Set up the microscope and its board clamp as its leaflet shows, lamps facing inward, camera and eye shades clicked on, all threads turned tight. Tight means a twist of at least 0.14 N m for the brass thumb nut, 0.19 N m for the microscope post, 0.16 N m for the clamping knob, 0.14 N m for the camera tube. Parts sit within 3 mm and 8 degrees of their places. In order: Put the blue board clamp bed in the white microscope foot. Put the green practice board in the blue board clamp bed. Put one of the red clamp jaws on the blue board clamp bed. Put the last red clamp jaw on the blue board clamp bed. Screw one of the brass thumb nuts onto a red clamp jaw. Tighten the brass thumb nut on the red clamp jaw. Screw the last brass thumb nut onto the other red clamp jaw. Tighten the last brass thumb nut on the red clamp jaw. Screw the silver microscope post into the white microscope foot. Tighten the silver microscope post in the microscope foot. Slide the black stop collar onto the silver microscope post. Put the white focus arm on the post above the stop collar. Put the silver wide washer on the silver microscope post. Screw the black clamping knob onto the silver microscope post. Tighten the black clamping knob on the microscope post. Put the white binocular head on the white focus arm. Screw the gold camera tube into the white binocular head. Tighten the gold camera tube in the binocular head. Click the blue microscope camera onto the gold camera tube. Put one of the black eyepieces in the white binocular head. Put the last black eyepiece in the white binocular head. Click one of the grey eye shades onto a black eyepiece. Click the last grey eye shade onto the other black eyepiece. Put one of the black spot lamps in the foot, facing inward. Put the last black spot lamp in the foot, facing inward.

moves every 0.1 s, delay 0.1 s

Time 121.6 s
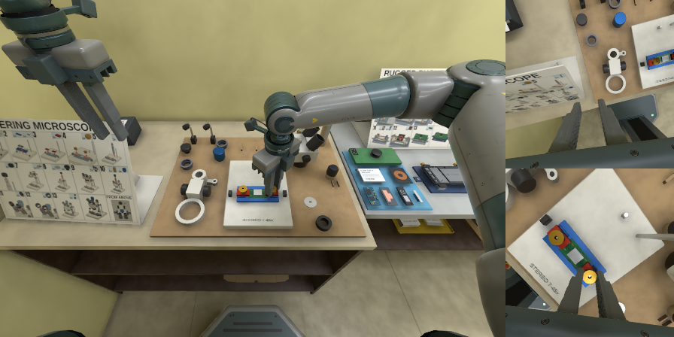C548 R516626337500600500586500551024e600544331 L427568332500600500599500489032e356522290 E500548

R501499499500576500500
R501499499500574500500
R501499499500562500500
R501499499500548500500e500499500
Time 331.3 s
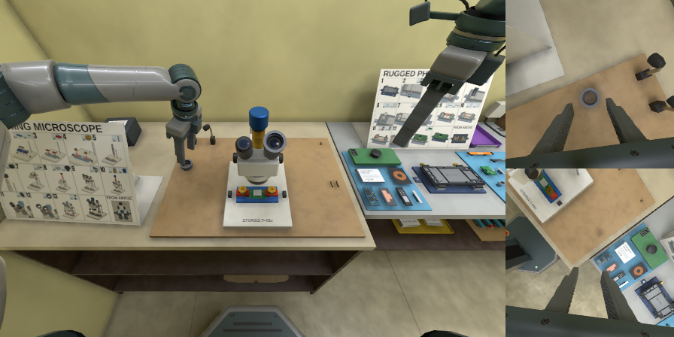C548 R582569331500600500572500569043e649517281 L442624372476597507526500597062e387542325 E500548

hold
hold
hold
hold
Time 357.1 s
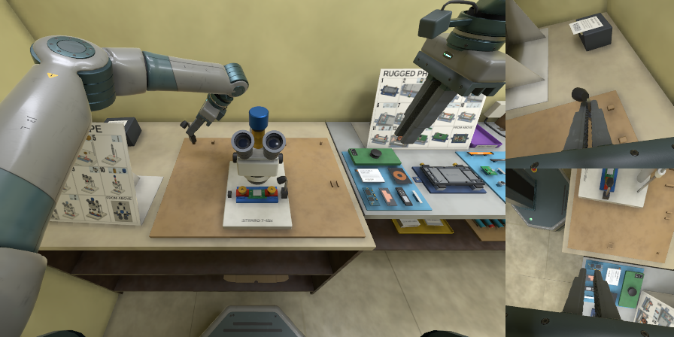C548 R582569331500600500499500600015e649527286 L444613391433575502503500600006e426537338 E500548

L519493459500457500500e535497503
L520494459500457500500e529499502
L521495459500458500500e520501501
L522495460500458500500e512504501
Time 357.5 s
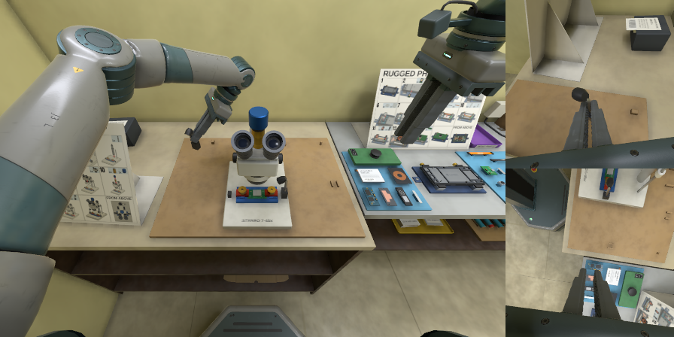C548 R581569331500600500499500600015e649527286 L451611379439575472458499591006e435535338 E500548

L523496460499458500500e503508501
L523497461499457500500e495509501
L524498461499457499500
L524498462499457499500
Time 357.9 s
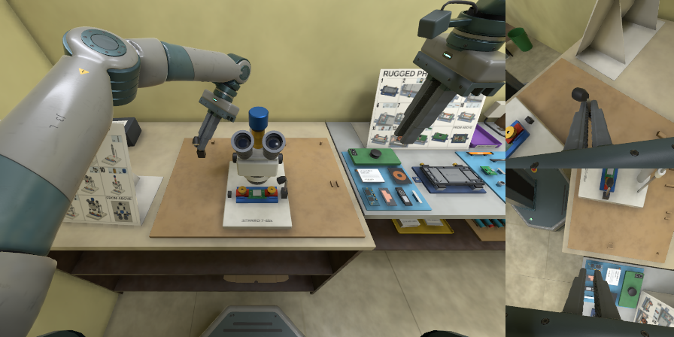C548 R581569331500600500499500600015e649527286 L458611367458575449422499563006e434536338 E500548

L525498462500457499500
L525498463499457500500e463501495
L526499464499457500500e457502493
L526499465499457499500e450502490
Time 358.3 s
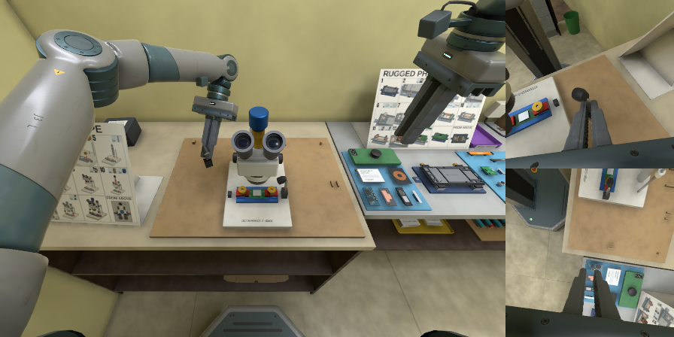C548 R581569331500600500499500600015e649527286 L466611355485575435402499522006e423536337 E500548

L526499466500456499500e444501487
L526500468500456499500
L526501469500456499500e438507480
L526503470500457499500
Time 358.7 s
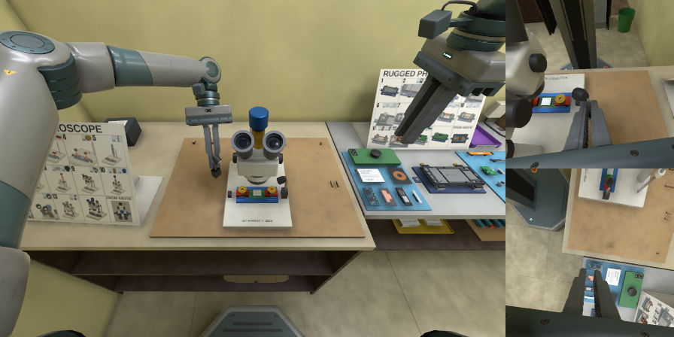C548 R582569331500600500499500600015e649527286 L475611346515575436403499476006e405536332 E500548

L525506472500458498500
L521511477500461498500
L516515482500467498500
L510513489500477499500
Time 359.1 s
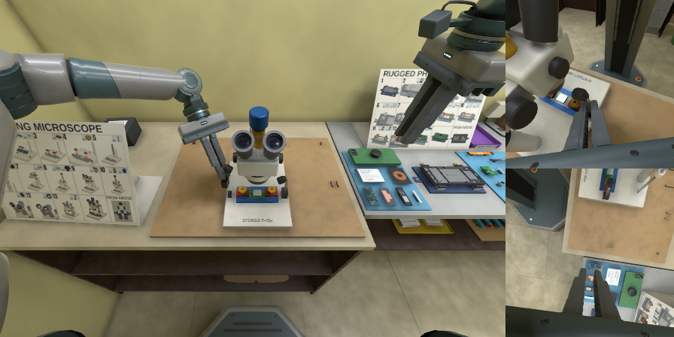C548 R582569331500600500499500600015e649527286 L482615338543575449424500435006e389537325 E500548

L505508494
hold
hold
hold
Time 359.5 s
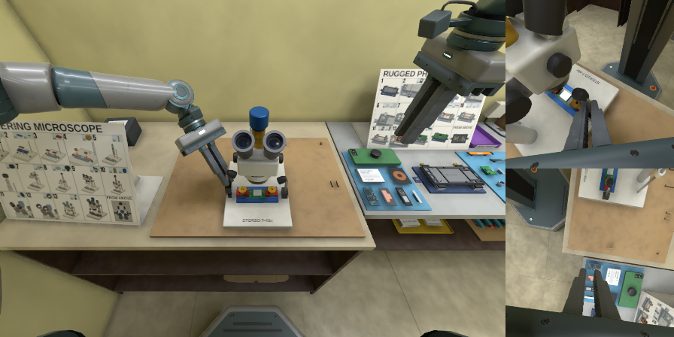C548 R582569331500600500499500600015e649527286 L483616337547575453429500430006e385538323 E500548

L499500499
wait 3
L500500499
hold
hold
L500500499
L500502499499500500500
L500503499499500501500
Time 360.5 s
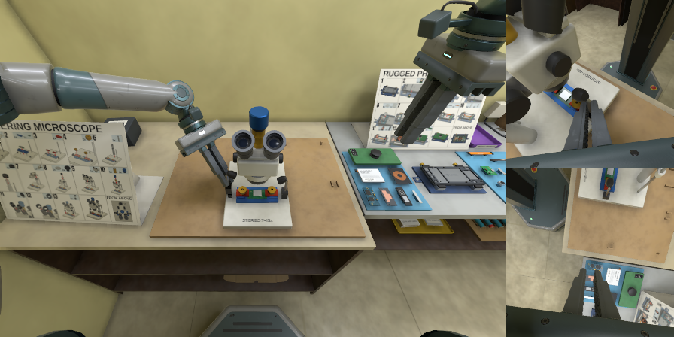C548 R582569331500600500499500600015e649527286 L483617337547575453429500430006e385538323 E500548

L500505499
L500506499
L500507499
L499507499e503502502
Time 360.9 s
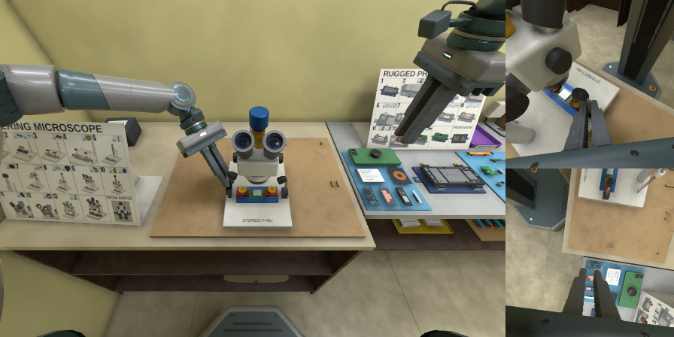C548 R582569331500600500499500600015e649527286 L484619337546574452429499430006e386540324 E500548

L499507499
L499507499
L499507499
L499507499
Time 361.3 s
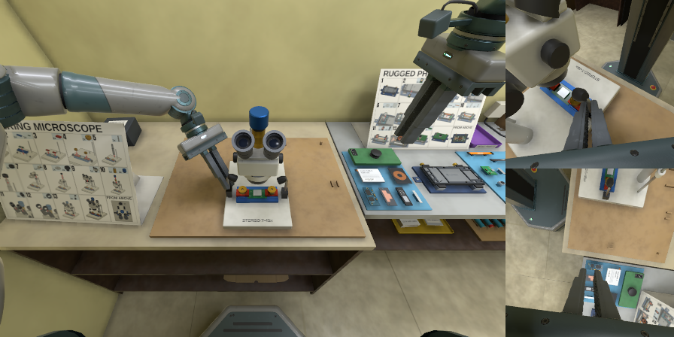C548 R582569331500600500499500600015e649527286 L484621337546574452429499430006e387540324 E500548

L499507499
L499506499
L500504499
hold
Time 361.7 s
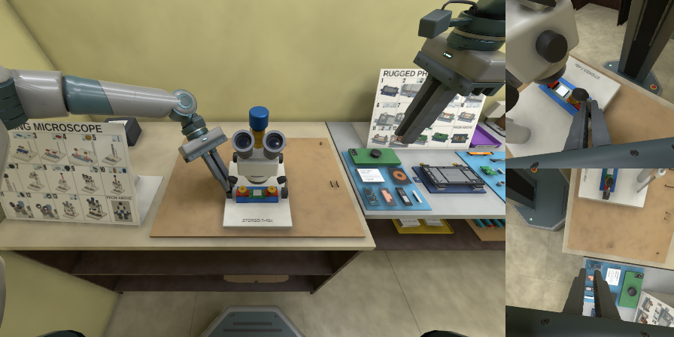C548 R582569331500600500499500600015e649527286 L484623337546574452429499430006e387541325 E500548

hold
R499499500500500500540 L499502499500500500540
R499499500500500500540 L498499501500500500540
R499499499500500500540 L493489506500500500540
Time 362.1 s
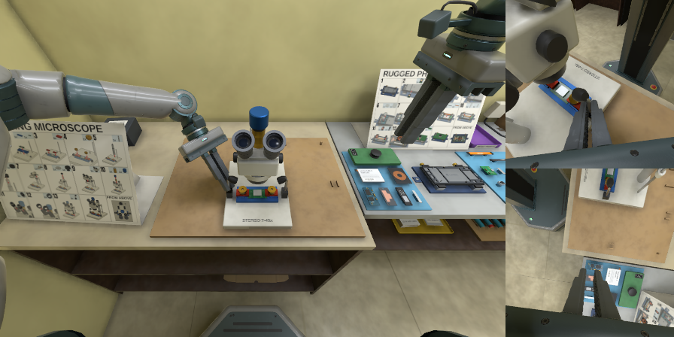C548 R582569331500600500499500600051e649527286 L483623337546574451429498430047e387542325 E500548

R499498498500500500530 L486476512501500500533
L475463517504500503500
L466455518507500506500e488465486
L456450511511500510500e481453477
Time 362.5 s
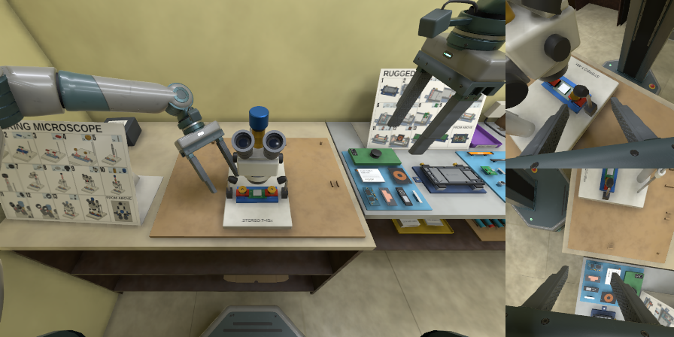C548 R581569331500600500499500600081e649527286 L478614342545577454429499430080e384536322 E500548

L449450500513500513500e476447469
L445450490515500515500e472446461
L443451485516500516500e471450457
L442451483516500517500e471453453
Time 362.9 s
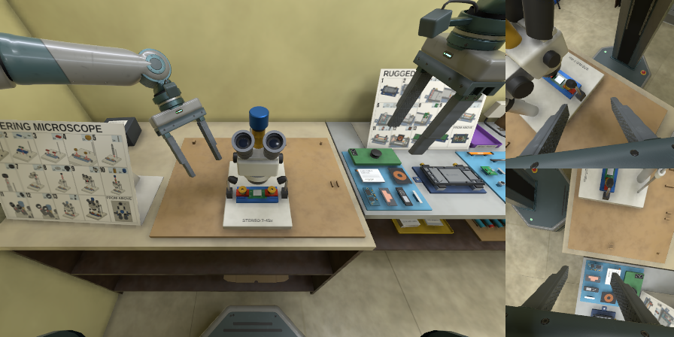C548 R581569331500600500499500600081e649527286 L462599341533588467429500429080e375519311 E500548

L442451483516500517500e473458452
L442451483516500517500e475462451
L442450484516500517500e476467450
L445452484515501516500e479473453
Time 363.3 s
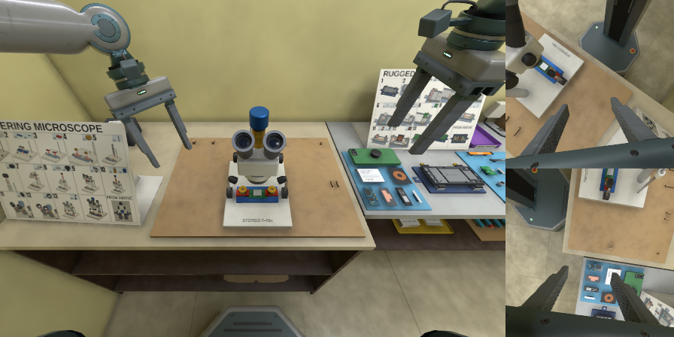C548 R581569331500600500499500600081e649527286 L446586337519596481430500429080e366507295 E500548

L449456485514501515500e481478456
L457463488512500512500
L466470490509500510500
L478481494506500507500
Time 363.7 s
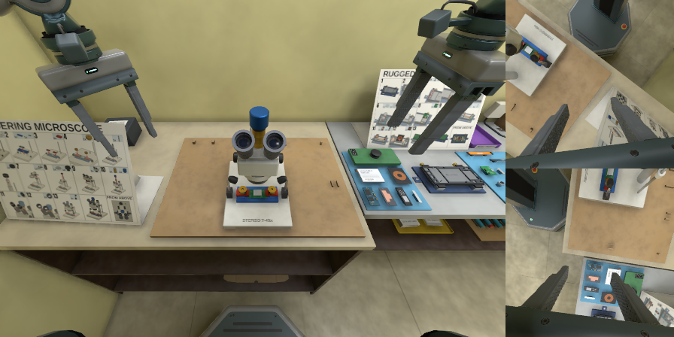C548 R582569331500600500499500600081e649527287 L429572333504600498429501429080e360502282 E500548

hold
L496496498
hold
hold
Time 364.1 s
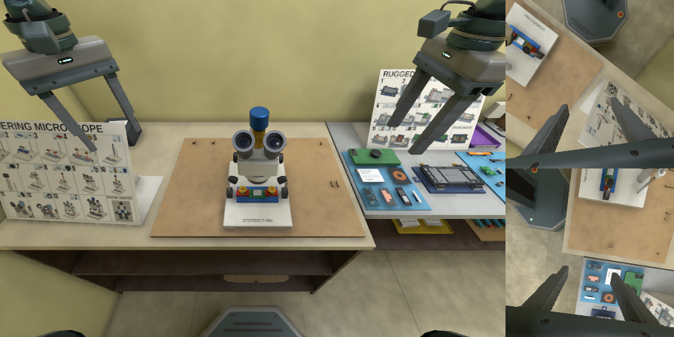C548 R582569331500600500499500600081e649527287 L427569332500600500429500429080e359501280 E500548

hold
hold
hold
R501499499 L500498499
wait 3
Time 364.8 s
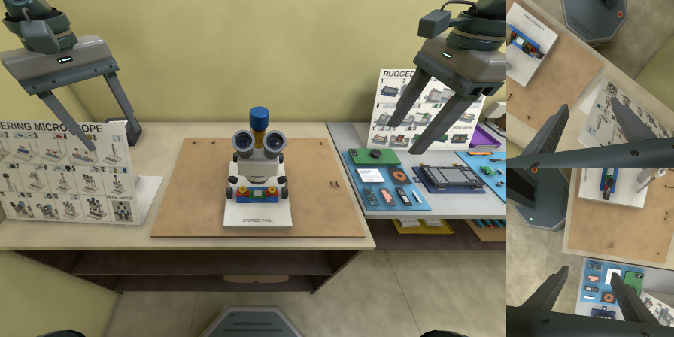C548 R582569331500600500499500600081e649527286 L427569332500600500429500429080e359501280 E500548

hold
hold
hold
hold
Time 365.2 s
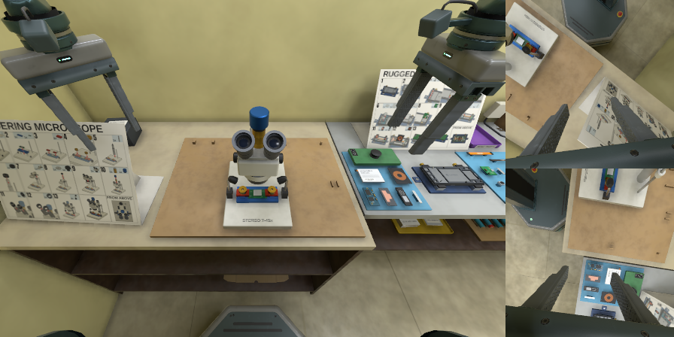C548 R582569331500600500499500600081e649527286 L427569332500600500429500429080e359501280 E500548

hold
hold
hold
hold
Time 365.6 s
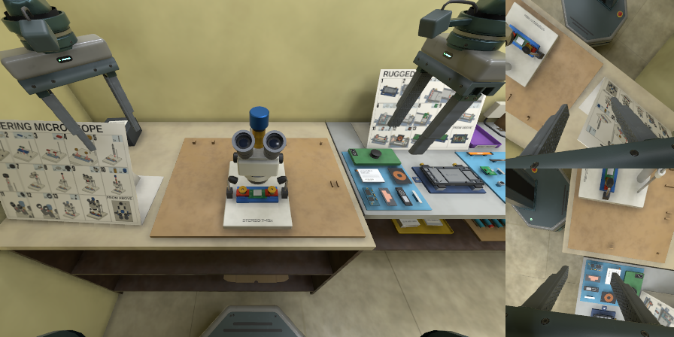C548 R582569331500600500499500600081e649527286 L427569332500600500429500429080e359501280 E500548

done
